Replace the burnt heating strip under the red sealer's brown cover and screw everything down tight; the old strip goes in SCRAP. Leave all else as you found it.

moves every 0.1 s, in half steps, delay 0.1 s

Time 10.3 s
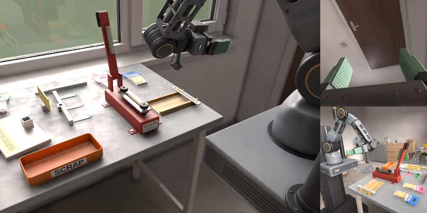C532 R547559449586507550451482586094e547488397

hold
R494494498506504510500
R484482497517512523495
R474472495528518537500
R466468496534520545500
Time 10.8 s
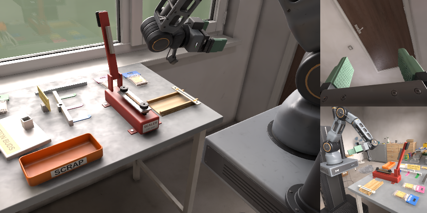C532 R544556448588514546460469586089e548487396

R462466494536524548500
R462466492536528548495
R462468492536530548500
R462470492536530548497
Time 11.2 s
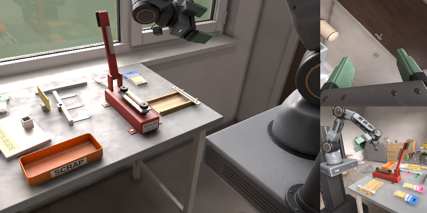C532 R536549447587534536493437577084e551484394

R460472490534532547500
R459474488532536545497
R459478488530538543500
R459478488530538543497
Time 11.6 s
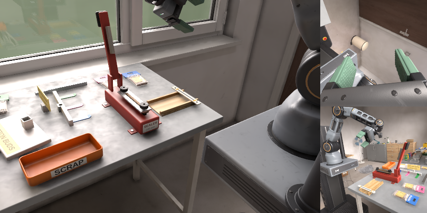C532 R527543444579556526536424555078e554482392

R459480486530540543500
R459482484528542541500
R457484484524544541500
R457486484522544541495
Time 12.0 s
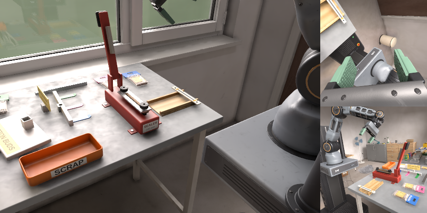C532 R518538441564574517571433521075e555481391

R459486484520546539500
R457488482518548537497
R457490480516548537500
R457490478514550537497
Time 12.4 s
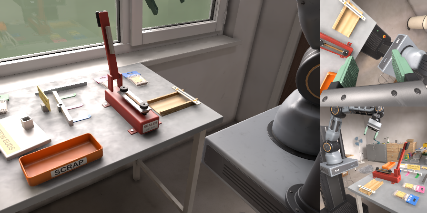C532 R508535437545589510589457484067e557480390

R457490478510552538500
R457494478506550536497
R457496478504550534500
R459496476502550534500
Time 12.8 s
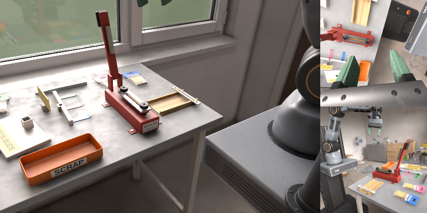C532 R498534432521598503583484447061e560479388

R465496480499544530500
R473498485499534524500
R484500491499520514500
R494500496
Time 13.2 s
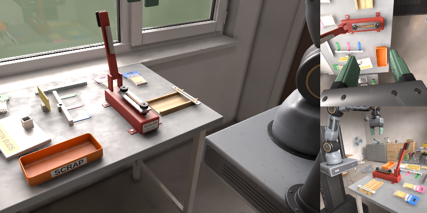C532 R491533428501600500566499425061e563477386

hold
R500500500500500500500
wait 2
R500502502
R500510502e500510500
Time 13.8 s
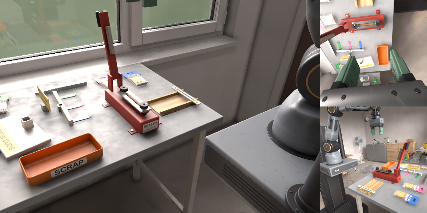C532 R491533428500600500565500424061e563477386

R500520500e502522500
R500530500e502532498
R500536500e502538500
R500546500e500540500
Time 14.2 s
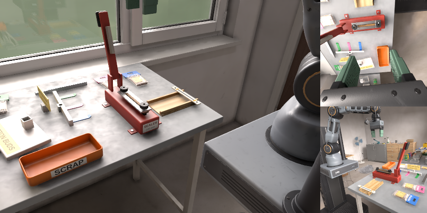C532 R491539428500600500565500424061e563481386

R500550500e500540500
R500548500e500540500
R500542500e502540500
R500536500e502540500
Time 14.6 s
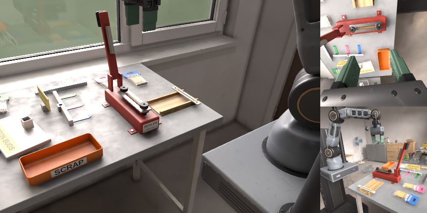C532 R491549428500600500565500424061e563490386

R500538500e502540500
R502542500e502540500
R502540500e502540500
R500538500e500540500
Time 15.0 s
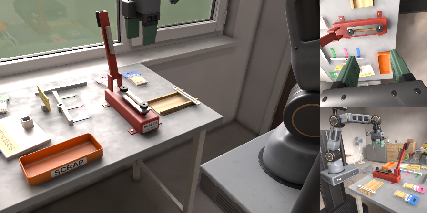C532 R491558428500600500565500424061e563499386

R500538500e500540500
R500542500e500540500
R500538500e500540500
R500538500e500540500
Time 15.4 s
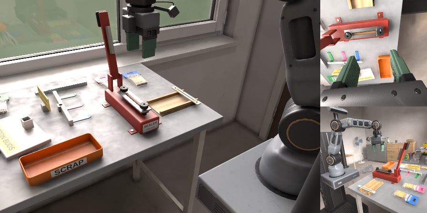C532 R491567428500600500565500424061e563508386

R500540500e500540500
R500542500e500540500
R500540500e500540500
R500540500e500540500
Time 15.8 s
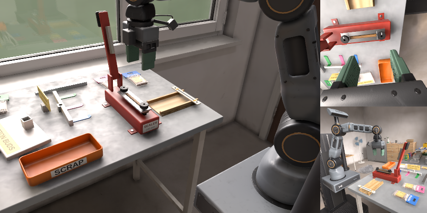C532 R491576428500600500565500424061e563517386

R500536500e502540500
R500538500e502540500
R500540500e500540500
R500538500e500540500
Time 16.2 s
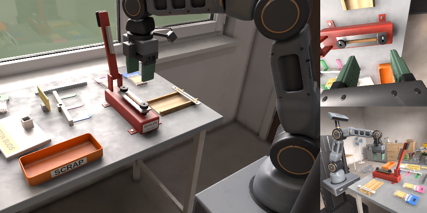C532 R491584428500600500565500424061e563526386

R500530500e502540500
R500522500e502534500
R500512500e502518500
hold
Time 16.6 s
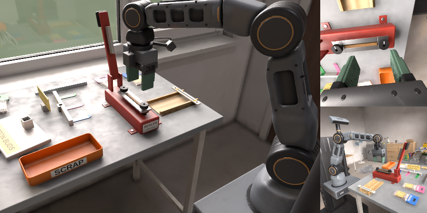C532 R491591428500600500565499424061e563534386

hold
hold
hold
R504510496500520500494
R508520492500544500485
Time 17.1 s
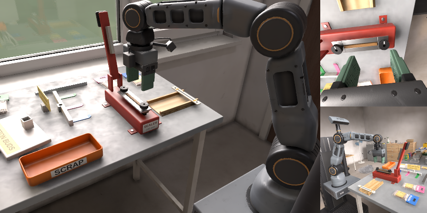C532 R491591428500600500563500422061e563534386

R509528486502560500500
R511532483502570500478
R511534483500572500500
R509532486500566500484
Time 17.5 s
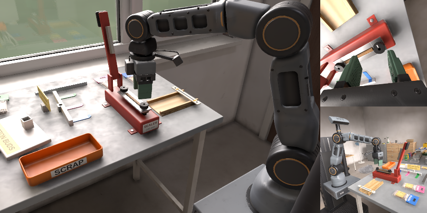C532 R493597425500600500521500402048e565533385

R508526490500552500500
R506524492500540500500
R502526496500532500500
R500528498500526500464
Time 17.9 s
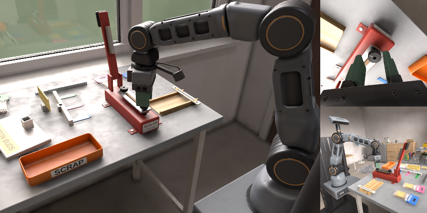C532 R495603422500600500483500401036e566533384

R500518500500514500500
hold
hold
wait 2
R500502500500454500500
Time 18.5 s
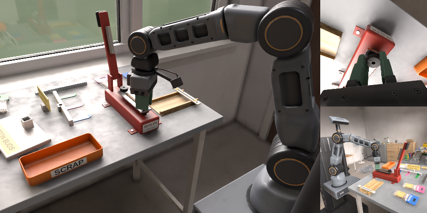C532 R494606422499600500475500403025e565533384

R500502500500408500500
R500502500500390500500
R500502500500388500500
R502502500500388500500
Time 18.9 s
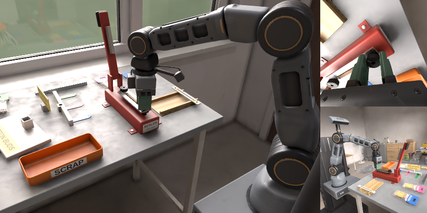C532 R494606422500600500527500404025e565533384

R502502498500388500500
R502502500500388500500
R502502500498388500500
R502502500498388500500
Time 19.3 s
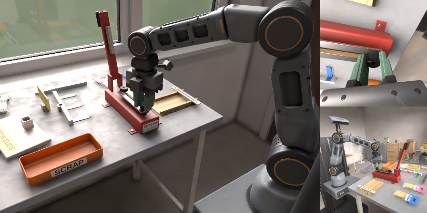C532 R494606422500600501590500456025e566533384

R504502500498386500500
R504502500498388500500
R504502500498388500500
R504502500498388500500
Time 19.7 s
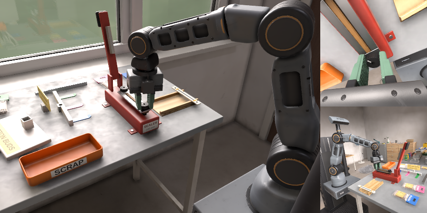C532 R495606422500600501593500537025e566533384

R504502502498388500500
R504502502498388500500
R504502502498388500500
R504502502498388500500
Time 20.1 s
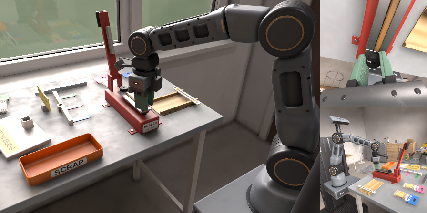C532 R495606422500600501536499593025e566533383

R502502502498388500500
R502502502498388500500
R502502502498388500500
R502502502498388498500
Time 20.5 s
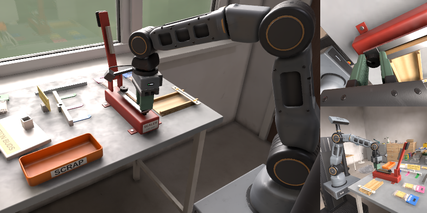C532 R495606422499600501455499589025e566533384

R502502502500388498500
R500502502500388500500
R500502502500390500500
R500502502500406500500
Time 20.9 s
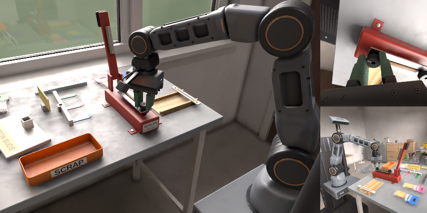C532 R495606422499600500404499527025e566533384

R500502502500428500510
R500502502500458500500
R502502502500482500500
hold
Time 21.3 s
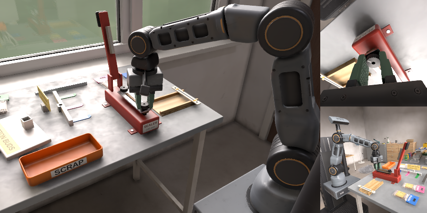C532 R495606422499600500403500475025e566533384

hold
hold
hold
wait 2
R500500498500546500500
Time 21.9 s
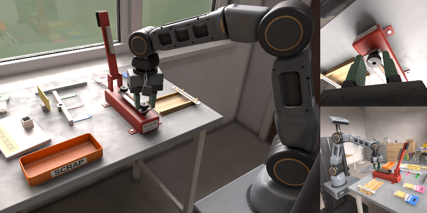C532 R495606423500600500404500472035e566533384

R500500498500592498500
R500500498500608498500
R500500500500610500500
R500500500500610500500
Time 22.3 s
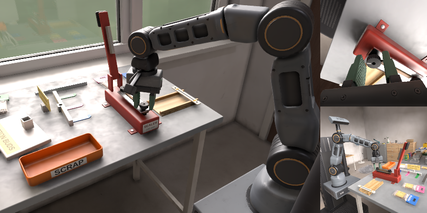C532 R495606422500600500404500526035e565533384

R500500500500610500500
R500500500502610498500
R500500500500610498500
R500500500500608500500
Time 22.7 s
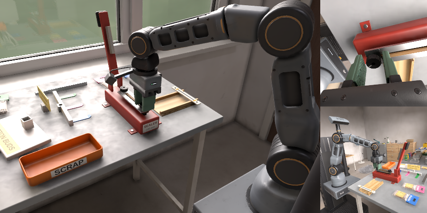C532 R495606422500600500455500589035e566533384

R500500500500608500500
R500500500500610500500
R500500500500610500500
R500500500502610498500
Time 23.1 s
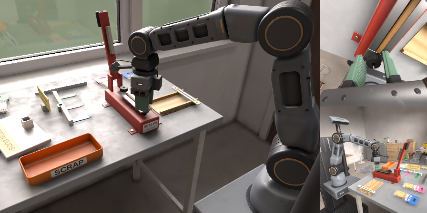C532 R495606422500600500535500594035e566533384

R500500500500610498500
R500500500500610500500
R502500500500608500500
R500500500500608500500
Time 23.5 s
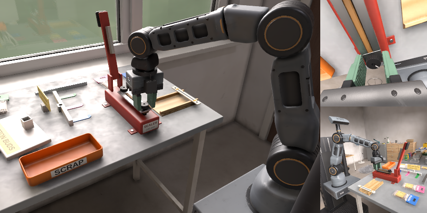C532 R495606422500600500593500536035e566533384

R500500500500610500500
R500500500502610500500
R500500500502610498500
R500500500500610498500
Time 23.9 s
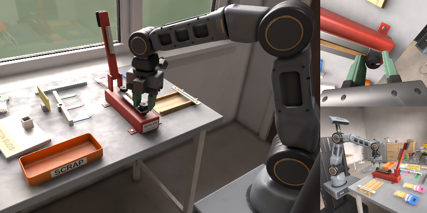C532 R495606422499600500590501456035e566533384

R500500500500610500500
R500498500500610500500
R500498500500606500465
R500500502500590500500
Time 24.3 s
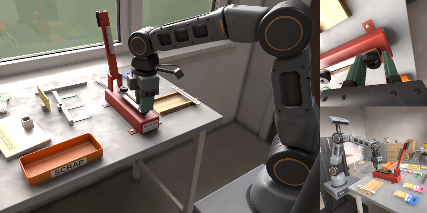C532 R495606422500600500527500404035e566533384

R500500500502572500500
R500500500502542500500
hold
hold
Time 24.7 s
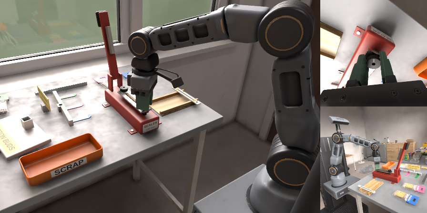C532 R495606422500600500475500403025e566533384

hold
hold
R500500502500454500500
R500500502498408500500
R500500502498392500500
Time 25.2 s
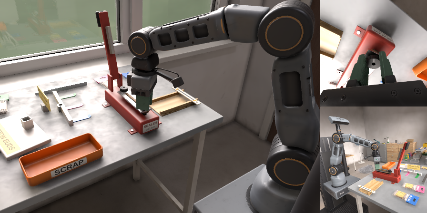C532 R495606422500600501488500401024e566533384

R500500500498390500500
R500500500498388500500
R500500500498388500500
R500500500498390500500
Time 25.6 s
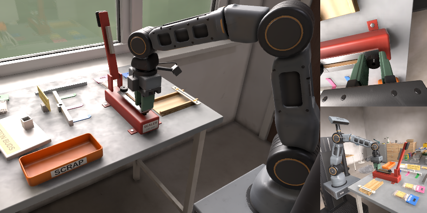C532 R495606422500600501565501424024e566533384

R500500500498390500500
R500500500498390500500
R502500500498392500500
R502500500498392500500
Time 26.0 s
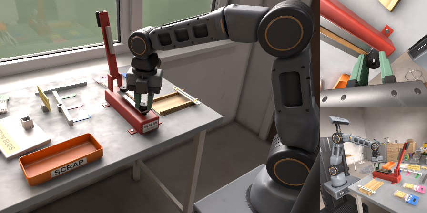C532 R495606422500600500600500497024e566533384

R502500500500390500500
R502500500500390500500
R502500500500390500500
R502500500500390500500
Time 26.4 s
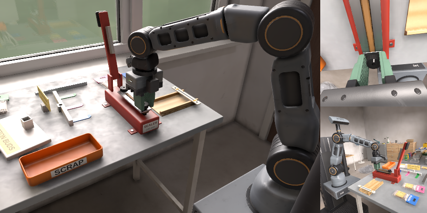C532 R495606422500600500570500571024e566533384

R502500500498390500500
R502500500498390500500
R502500502498390500500
R502500502498390500500
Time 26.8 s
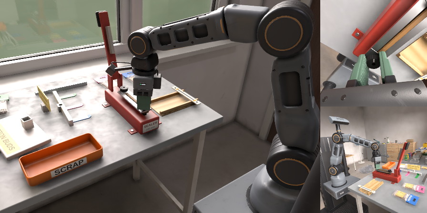C532 R495606422500600501494499600024e566533384

R502500502498390500500
R502500502498390500500
R502500502498390500500
R502500502500390500500
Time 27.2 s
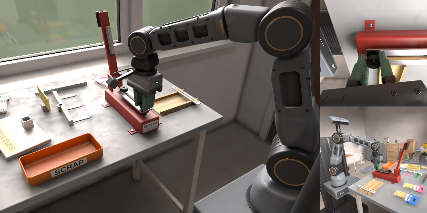C532 R495606422500600500422500563024e566533384

R502500502500394500500
R502500502500408500500
R502500502500430500510
R500500502500460500500
